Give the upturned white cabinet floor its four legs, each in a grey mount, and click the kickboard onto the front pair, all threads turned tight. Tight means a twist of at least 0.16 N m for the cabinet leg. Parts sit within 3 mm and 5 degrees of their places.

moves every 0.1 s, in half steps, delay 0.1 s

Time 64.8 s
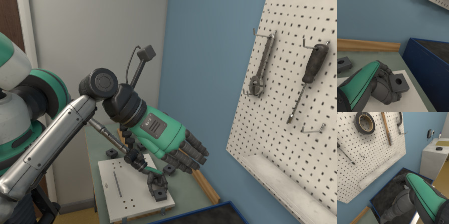C525 R516568357540567562577513437096t515488623i521606624m504606625r487607622l472604602e434582288 L510708457527567431408499462032t516486624i515423625m506455563r490457556l478458551e405636505

Lt500501500i500499500
Lt500502500
Lt500502500i500499500
Lt500503500i500499500
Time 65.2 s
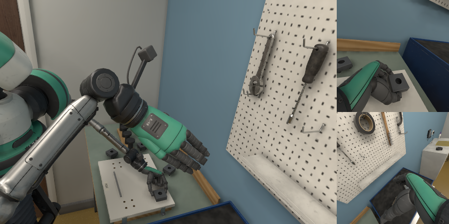C525 R516568357539567562577513437096t515488623i521606624m504606625r487607622l472604602e434582288 L510708457527567431408499462034t516487624i515420625m506455563r490457556l478458551e405636505

Lt500505500i500496500m500500501r500500501l500500501
Lt500506500i500493500m500501505r500503503l500502503
Lm500502507r500503504l501503504
Li500497500m500501507r500500505l501501503e489514492
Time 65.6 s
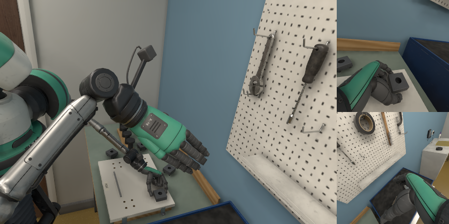C525 R516568357539567562577513437096t515488623i521606624m504606625r487607622l472604602e434582288 L510708457527567431408498462041t516492624i515415625m506456565r490458557l478458552e405636505

Lm500500506r500500504l501502503e482524485
Lt499500500i500501500l501502503e479526481
Lr500500502l501501503e477530474
Lm500500501r500500502e473536466
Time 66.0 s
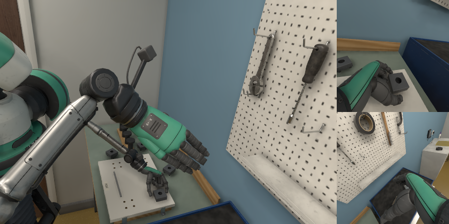C525 R516568357539567562577513437096t515488623i521606624m504606625r487607622l472604602e434582288 L510708457527567431408498462045t515494624i515412625m506457573r490459563l479462556e401640503

Lr500500502e471542458
Lr500500502l500500501e471546448
Le473548437
L498500499l500499501e476548427
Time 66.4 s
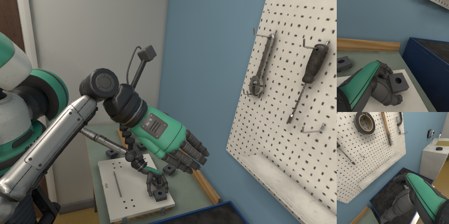C525 R516568357539567562577513437096t515488623i521606624m504606625r487607622l472604602e434582288 L510708457527567431408498462044t515494624i515413625m506457574r490459565l479462558e396649494

Le483544420
Le490540414
Le499534411
Le505524420
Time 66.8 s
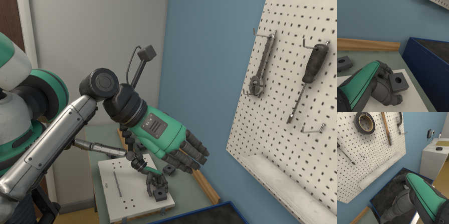C525 R516568357540567562577513437096t515488623i521606624m504606625r487607622l472604602e434582288 L510708457527568431408498462044t515494624i515413625m506457574r490459566l479461559e392658477

L498500499
L500500500500500500500
hold
hold
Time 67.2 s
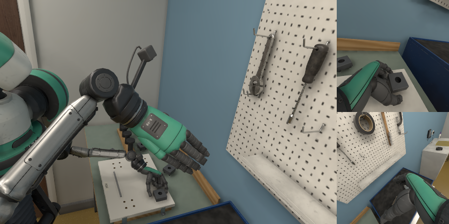C525 R516568357539567562577513437096t515488623i521606624m504606625r487607622l472604602e434582288 L510708457527568432408498462044t515494624i515413625m506457574r490459566l479461559e392661467

L499494502t500501500i500499500
L496470517t500506500i500493500e492500504
L492446539500498500500
L494454567500488500500t500505500
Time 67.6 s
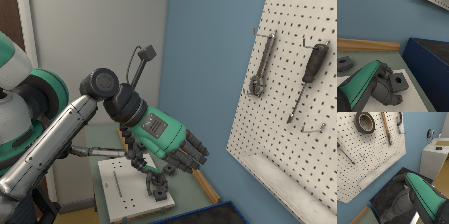C525 R516568357539567562577513437096t515488623i521606624m504606625r487607622l472604602e434582288 L509706458527568431408498462047t515496624i515410625m506457574r490459566l479461559e392661467

L499478592498478499500
L502494604498474499500
L505500607500472500500
L506502605501470498500
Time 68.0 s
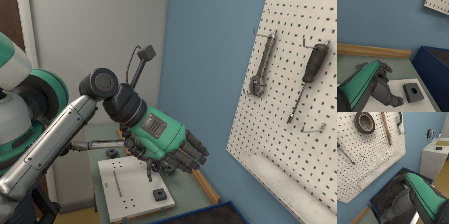C525 R516568357540567562577513437096t515488623i521606624m504606625r487607622l472604602e434582288 L509700476537567435414498449054t515501624i515406625m506457574r490459566l479461559e390660471

L505504604501470498500
L505504604500472500500
L506504602500472500500
L509508595501474498500
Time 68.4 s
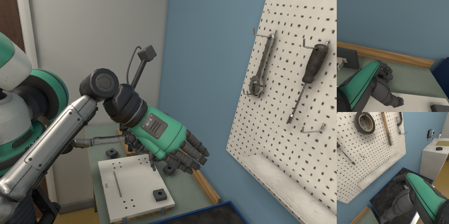C525 R516568357539567562577513437096t515488623i521606624m504606625r487607622l472604602e434582288 L511700500550567445427499432054t515501624i515406625m506457574r490459566l479461559e393659475

L514518581503476500500
L520526541502486501500
L521530505
L515520493
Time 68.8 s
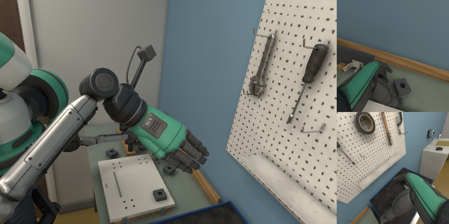C525 R516568357540567562577513437096t515488623i521606624m504606625r487607622l472604602e434582288 L514704517558567454438499421054t515501624i515406625m506457574r490459566l479461559e399658477

hold
hold
hold
L509516491500498500500
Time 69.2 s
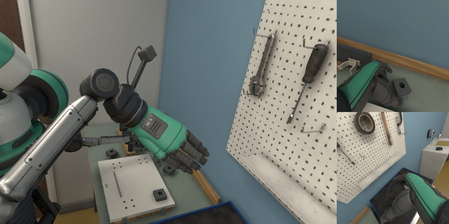C525 R516568357539567562577513437096t515488623i521606624m504606625r487607622l472604602e434582288 L516706516558567454438500421054t515501624i515406625m506457574r490459566l479461559e402657477

L519530487t500498500i500503500
L523534485500498500500t500492500i500508500
L520530485t500488500i500512500
L516526487t500489500i500512500
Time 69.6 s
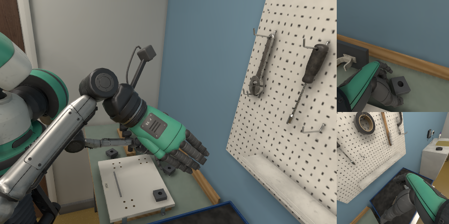C525 R516568357540567562577513437096t515488623i521606624m504606625r487607622l472604602e434582288 L519711514559567455439500421050t515498624i515410625m506457574r490459566l479461559e406657476

L511520491t500489500i500512500
L506510495t500490500i500506500
Lt500501500i500501500
Lt500495499i501508499m500500499r500500499l500500499
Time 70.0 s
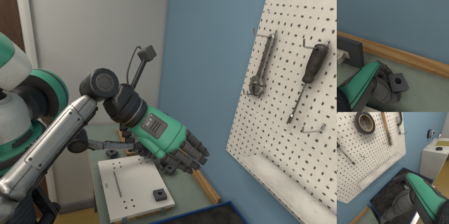C525 R516568357540567562577513437096t515488623i521606624m504606625r487607622l472604602e434582288 L522716512559567455439500420033t515487625i515421626m506457574r490459566l479461559e409656475

Lt501487498i502517497m500500497r500500497l500500497
Lt501481497i502520496l501500497
Lt500481497m500500497r500500497
Lt500478497i502521496m500500497r500500497l501499498
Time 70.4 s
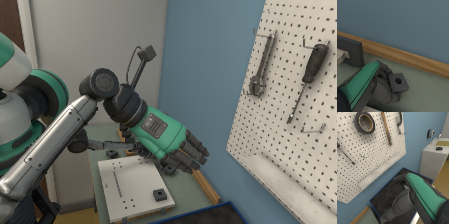C525 R516568357539567562577513437096t515488623i521606624m504606625r487607622l472604602e434582288 L522716511559567455439500420032t516487624i515423625m506457571r490459563l479461557e409656475

Lm500500497l500500498
Lm500500497r500500497l500500498
Lm500500497l500500498
L500494500m500500497r500499497l500499498
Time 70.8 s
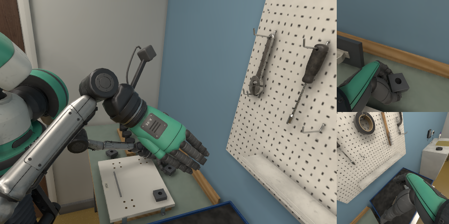C525 R516568357540567562577513437096t515488623i521606624m504606625r487607622l472604602e434582288 L522716511559567455439500420031t515486624i515423625m506457567r490459560l479460554e409656475

L501466498
L498436496500502500500m500499498r500499498l500499498
L478432482500510500500
L459442464500516500500
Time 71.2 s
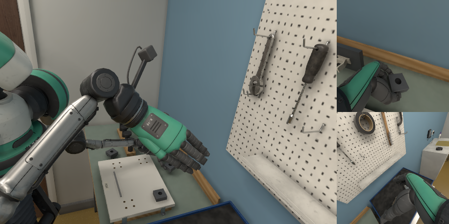C525 R516568357539567562577513437096t515488623i521606624m504606625r487607622l472604602e434582288 L522707511558567454438500421032t514486624i515423625m506456564r490458557l478459552e406657475

L443464445500520500500m500499499r499499499l500499499
L431480434498522499500
L428488429498524499500e422506482
L427490426498524499500e423500480
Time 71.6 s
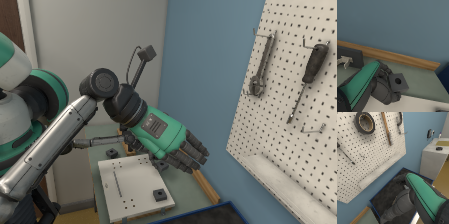C525 R516568357539567562577513437096t515488623i521606624m504606625r487607622l472604602e434582288 L508700498551568447428499431032t514486624i515423625m506455563r490458556l478458551e392660473

L427490426498522499500e421494491
L426490428498522499500e416480514
L426492428498524499500e420476517
L426490428498524499500e428474505
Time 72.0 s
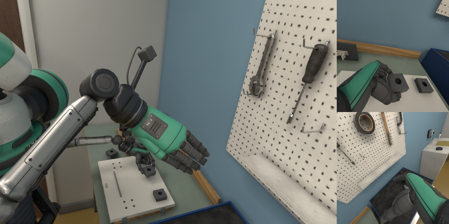C525 R516568357539567563577513437096t515488623i521606624m504606625r487607622l472604602e434582288 L492698482542567439418500443032t514486624i515423625m506455563r490458556l478458551e374658471

L427492426498522499500t503479497r500499500
L432492427500522500500
L444502426500520500500e449472510
L459514429498514499500e465476515
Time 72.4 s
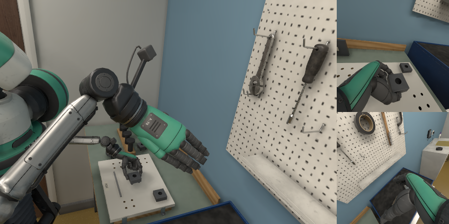C525 R516568357539567562577513437096t515488623i521606624m504606625r487607622l472604602e434582288 L477696466532568433410500457032t515486624i515423625m506455563r490457556l478458551e359653470

L480524445498508499500
L499524463
L507516480
hold
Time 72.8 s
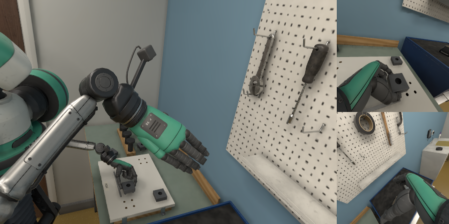C525 R516568357540567562577513437096t515488623i521606624m504606625r487607622l472604602e434582288 L473701455529567431408500462032t515487625i515423625m506455563r490457556l478458551e355651470

hold
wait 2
L511506474499500502500e512502511
L523514450496502502500e521510505
L523516447e523516489
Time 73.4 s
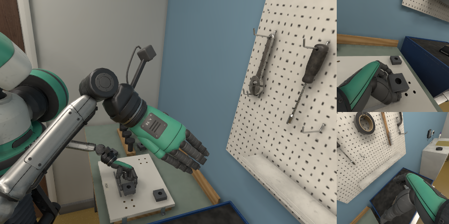C525 R516568357540567562577513437096t515488623i521606624m504606625r487607622l472604602e434582288 L474702453528567431408500462032t515487625i515423625m506455563r490457556l478458551e356651471

L517514458e517512490
L509506477e510506497
hold
L498500499
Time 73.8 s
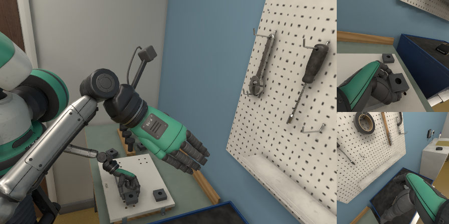C525 R516568357539567562577513437096t515488623i521606624m504606625r487607622l472604602e434582288 L478705444527566430407499462032t515487625i515423625m506455563r490457556l478458551e360654470

hold
L500500500
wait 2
L498500499
L496500495
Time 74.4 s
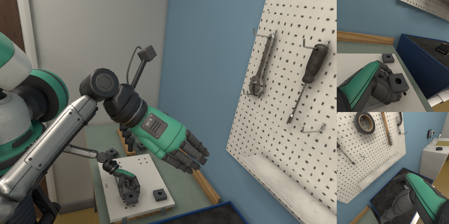C525 R516568357539567562577513437096t515488623i521606624m504606625r487607622l472604602e434582288 L478705444528566430407499462032t515487625i515423625m506455563r490457556l478458551e360654470

L494502491e496498502
L494502491e495496504
L494502491e496496502
L496504492e497496505
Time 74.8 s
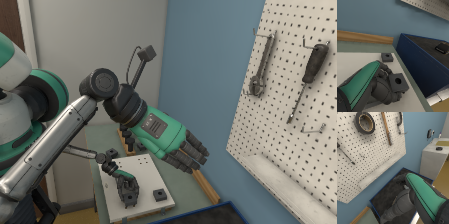C525 R516568357539567562577513437096t515488623i521606624m504606625r487607622l472604602e434582288 L477705442527566430407499462032t515487625i515423625m506455563r490457556l478458551e360653470

L498506496e499496512
L498508499e502498511
L499508502e501498508
L500510500e502500504
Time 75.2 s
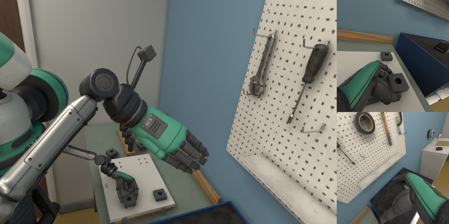C525 R516568357539567562577513437096t515488623i521606624m504606625r487607622l472604602e434582288 L476706441528566430407499462032t515486625i515423625m506455563r490457556l478458551e360653471

L498510499t501479497e503500502
L498510499e502500504
L500510500e502502504
L500508500e502502501
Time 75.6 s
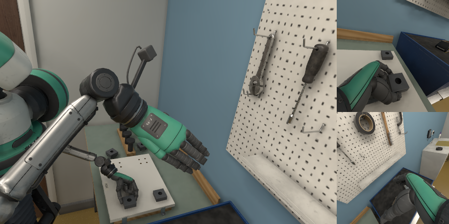C525 R516568357539567562577513437096t515488623i521606624m504606625r487607622l472604602e434582288 L476709441528566430407499462032t515486625i515423625m506455563r490457556l478458551e360653472

hold
hold
hold
L497504498t500486498i501514498
L495502497t500497500i500503500
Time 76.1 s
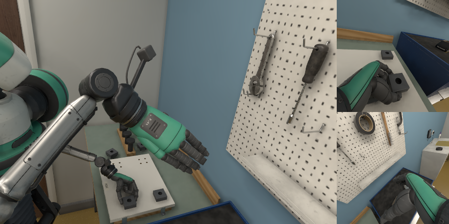C525 R516568357540567562577513437096t515488623i521606624m504606625r487607622l472604602e434582288 L476709441528566430407499462032t516487625i516423625m506455563r490457556l478458550e360653472

L495500497t500501500i500499500
Lt500502500i500499500
Lt500503500i500499500
Lt500503500i500499500
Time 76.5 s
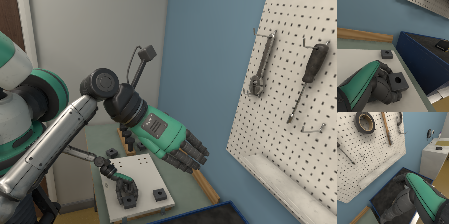C525 R516568357539567562577513437096t515488623i521606624m504606625r487607622l472604602e434582288 L476709441528566430407499462035t516488625i516420626m506455563r490457556l478458550e360653472

Lt500506500i500494500m500501503r500501502l500501501
Li500492500m500501506r500500504l501502505
Lt499503500i499492500m500502507r500501504l500502504
L499496504t500502500i499494500m500500506l500500506
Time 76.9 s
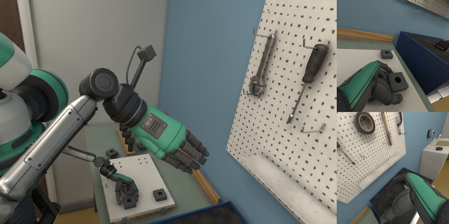C525 R516568357540567562577513437096t515488623i521606624m504606625r487607622l472604602e434582288 L476709441528566430407499462044t516493625i516413626m506456568r490457559l478460553e360653472

L494472518t499507500i499494500m500500505r500503504l500501506
L491446537500498500500r500502505l501501506
L489446564509490504500m500500502l501500502
L486460586517484507500l501500500
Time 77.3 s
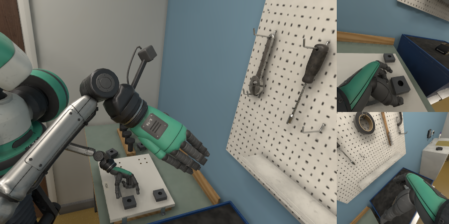C525 R516568357539567562577513437096t515488623i521606624m504606625r487607622l472604602e434582288 L474702447528567431408499461054t515500625i515406626m506456574r490460564l479461560e357651474

L485470594522480511500r500500501l500500499
L487478598522478513500e484490498
L488482600522478513500e492490511
L490480601522478513500e497494508
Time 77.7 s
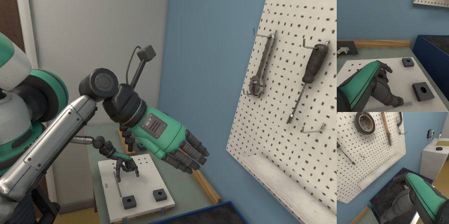C525 R516568357540567563577513437096t515488623i521606624m504606625r487607622l472604602e434582288 L471696468532579448415499447054t515501625i515406626m506456574r490460566l478461560e352648472

L488480600521478515500
L488482600518478515500
L488482600520478517500
L491480599519478518500
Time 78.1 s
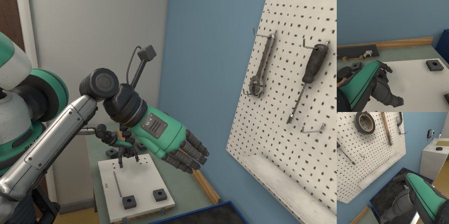C525 R516568357540567562577513437096t515488623i521606624m504606625r487607622l472604602e434582288 L469692491530589465425499433054t515501625i515406626m506456574r490460566l478461560e352647474

L491480599519478518500
L491482599518478520500
L490484601517478522500
L491482599515478520500
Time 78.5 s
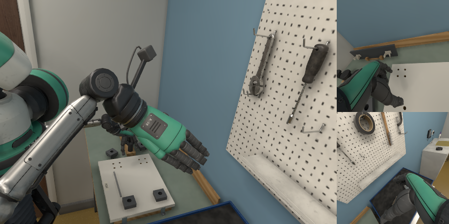C525 R516568357539567562577513437096t515488623i521606624m504606625r487607622l472604602e434582288 L466688514521596482438499422054t515501625i515406626m506456574r490460566l478461560e358649479

L491482599515478520500e540494548
L493482600515478520500e542488552
L493486596514480522500
L493492586511482520500
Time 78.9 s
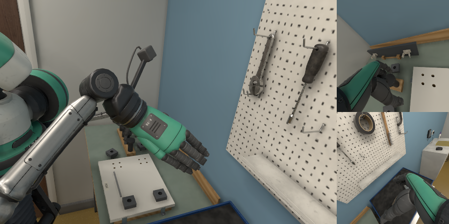C525 R516568357539567562577513437096t515488623i521606624m504606625r487607622l472604602e434582288 L464685536508600495452499412054t515501625i515406626m506456574r490460566l478461560e366648489

L494514557506488512500
L497528525504496505500
L498522506
hold
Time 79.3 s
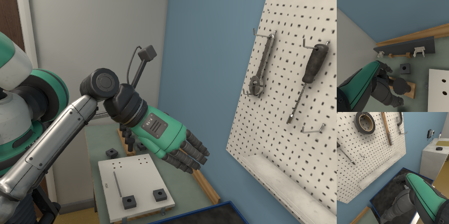C525 R516568357539567562577513437096t515488623i521606624m504606625r487607622l472604602e434582288 L463688547499600500458499409054t515501625i515406626m506456574r490460566l478461560e373646494

hold
hold
hold
L500518500t500496500i500504500
L497532500t500490500i500510500
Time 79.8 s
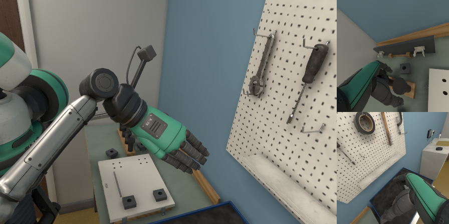C525 R516568357539567562577513437096t515488623i521606624m504606625r487607622l472604602e434582288 L463688547500600500458500409054t515501625i515406626m506456574r490460566l478461560e373646493

L497534500t500489500i500510500
L500526500t500490500i500510500
L500516500t500490500i500510500
Lt500491500i500511500
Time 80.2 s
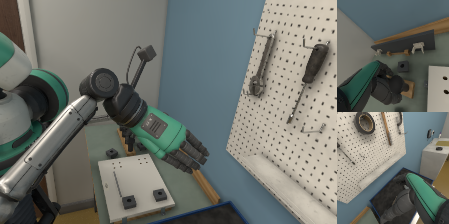C525 R516568357539567562577513437096t515488623i521606624m504606625r487607622l472604602e434582288 L462695547500600500458500409038t515490625i515417626m506456574r490460566l478461560e373647492

Lt500501500i500501500
Lt501495499i501507499m500500499r500500499
Lt502487498i502514497m500500497r500500497l501500497
Lt501480497i502519496
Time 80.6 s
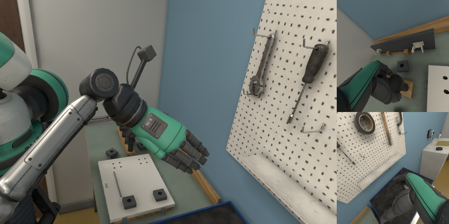C525 R516568357539567562577513437096t515488623i521606624m504606625r487607622l472604602e434582288 L462696547500600500458500409033t515487625i515422626m506456574r490460566l478461560e373648492

Lm500500497r500500497
Lt501478496i502520496m500500497r500500497l501499497
Lm500500497
Lm500500497r500500497l500500498
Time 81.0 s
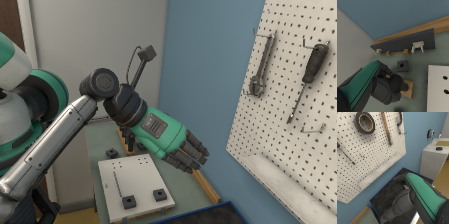C525 R516568357539567562577513437096t515488623i521606624m504606625r487607622l472604602e434582288 L462696547500600500458500409031t515486624i515424625m506456569r490460561l479460555e373648492

L500494500i502521496m500500497r500499497l500500498
L500474500
L501454498m500500497r500499498l500499498
L505442493e498488516
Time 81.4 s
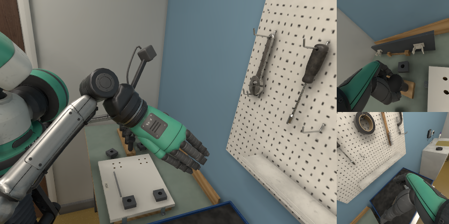C525 R516568357539567562577513437096t515488623i521606624m504606625r487607622l472604602e434582288 L462692547500600500458500409031t515486624i514423625m506456566r490459558l479460553e373647492

L509440484
L524460453m500499498r500499499l500499499
L542480424
L550492408
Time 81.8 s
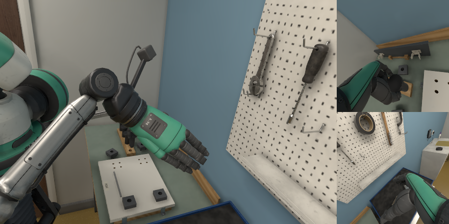C525 R516568357540567562577513437096t515488623i521606624m504606625r487607622l472604602e434582288 L466682540500600500458500409031t515486624i514423625m506456563r490459557l478459551e374646494

L551494407r499498499
L550494408e542512496
L550494408e546510494
L549494410
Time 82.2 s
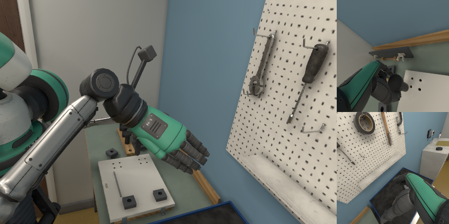C525 R516568357539567562577513437096t515488623i521606624m504606625r487607622l472604602e434582288 L477681520500600500458500409031t515486624i514423625m506455562r490457556l478458551e381649492

L548492409
L549494407499500502500
L551494407
L550494408
